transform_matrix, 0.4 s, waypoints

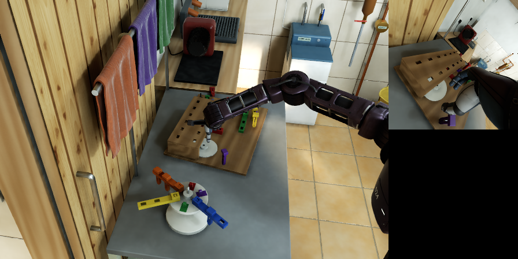R 587 -406 150, 1 -2 -100, 5 -100 3, 39, tips 13 14 105, 20 65 105, 5 65 105, -8 34 56, -18 33 50. Base. Camera 542 679 1093, 7 -76 -65, -99 -10 2
matrix: 0.999 0.051 0.014 0.587 0.052 -0.998 -0.024 -0.406 0.012 0.025 -1.000 0.150; gripper: 0.039; thumb: 0.013 0.014 0.105; index: 0.020 0.065 0.105; middle: 0.005 0.065 0.105; ring: -0.008 0.034 0.056; little: -0.018 0.033 0.050
base: 0.000 0.000 0.000

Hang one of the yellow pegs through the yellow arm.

matrix: 0.999 0.052 0.013 0.586 0.052 -0.998 -0.027 -0.403 0.012 0.027 -1.000 0.151; middle: 0.005 0.066 0.105; ring: -0.008 0.034 0.055; little: -0.017 0.033 0.050
base: -0.003 -0.009 -0.053
